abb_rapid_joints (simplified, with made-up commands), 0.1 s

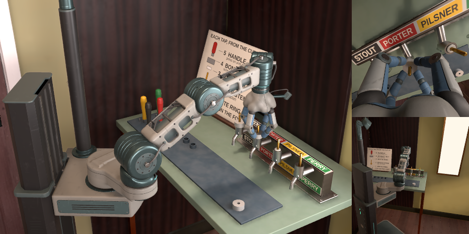R joints 44 -77 52 38 -49 90 -151, 563 196 142, 0 0 -100, -61 -79 0, 32, tips 0 -26 156, 25 0 156, 0 25 156, -26 0 155. Torso joints 561. Base. Camera 382 -1356 1011, -6 88 -46, 100 6 -2
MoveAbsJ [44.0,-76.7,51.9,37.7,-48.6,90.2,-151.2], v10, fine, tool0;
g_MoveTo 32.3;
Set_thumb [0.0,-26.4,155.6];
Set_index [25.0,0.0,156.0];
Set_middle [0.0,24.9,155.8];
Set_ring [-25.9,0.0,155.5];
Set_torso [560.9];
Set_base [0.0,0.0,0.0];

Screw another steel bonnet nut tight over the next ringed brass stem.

MoveAbsJ [43.9,-76.4,51.9,37.8,-48.6,90.1,-151.3], v20, fine, tool0;
g_MoveTo 17.6;
Set_thumb [0.0,-20.0,153.1];
Set_index [11.4,-3.0,150.1];
Set_middle [0.0,14.3,151.6];
Set_ring [-12.4,-3.0,149.6];
